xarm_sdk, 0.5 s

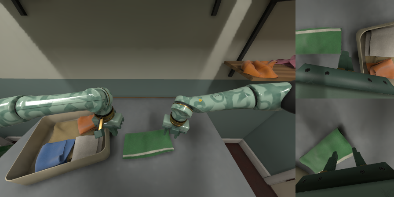R 427 -118 85, 3 8 -100, -26 -96 -9, 46. L 406 156 135, 0 -6 -100, 14 99 -6, 0. Base. Head 0 40. Camera 153 0 560, 77 0 -64, 0 -100 0
right.set_servo_cartesian([426.8, -117.5, 85.0, -175.0, -0.3, -15.4])
right.set_gripper_position(356)
left.set_servo_cartesian([406.1, 156.0, 135.4, -176.6, 0.3, 172.2])
left.set_gripper_position(0)
base.move(0.0, 0.0, 0.0)
head.move(0.1, 40.0)

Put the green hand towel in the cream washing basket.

right.set_servo_cartesian([434.7, -115.3, 73.6, -174.1, 0.0, -3.9])
left.set_servo_cartesian([406.6, 130.6, 106.4, -174.1, 0.0, 180.2])
left.set_gripper_position(390)
base.move(0.2, 0.0, 0.0)
